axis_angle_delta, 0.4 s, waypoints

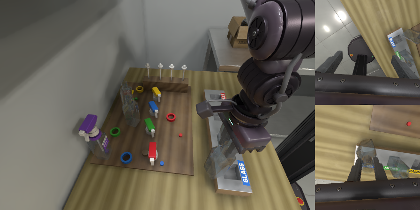R 457 -297 203, -1 0 -100, -65 -76 0, 25. L 442 -50 386, 0 0 -100, 0 -100 0, 110. Base. Camera 723 -285 562, -52 -49 -70, -67 74 -2

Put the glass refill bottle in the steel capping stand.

right position: -4.5 4.2 0.3; rotation: 0.00 0.00 -1.00 22.5; gripper: 1.8
left position: -0.2 0.0 0.0; rotation: -0.42 -0.91 -0.06 0.1
base: 0.0 0.0 0.0
